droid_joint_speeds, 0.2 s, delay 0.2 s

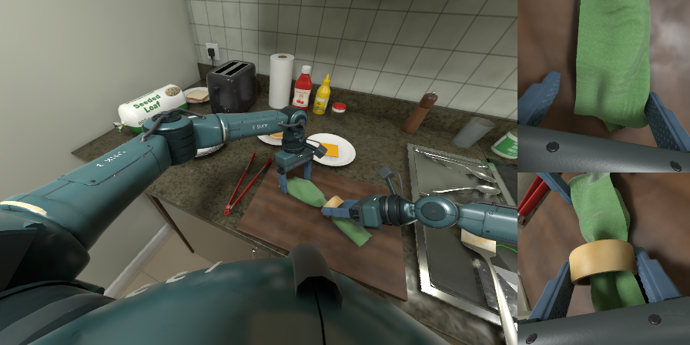R joints 89 60 -122 115 115 -12 162, 425 -124 49, 28 74 -62, 72 -59 -38, 62. L joints 78 7 -90 57 -82 81 -85, 511 -15 31, -21 -20 -96, -72 69 1, 89. Torso joints 479. Base. Camera 107 17 495, 66 15 -73, 22 -98 0

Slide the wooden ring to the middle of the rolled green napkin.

[0.01, 0.00, -0.01, 0.00, -0.01, 0.01, 0.01, 0.48, 0.00, -0.07, 0.01, -0.12, 0.01, 0.01, -0.04, 0.25, 0.000, 0.000, 0.000, 0.00]
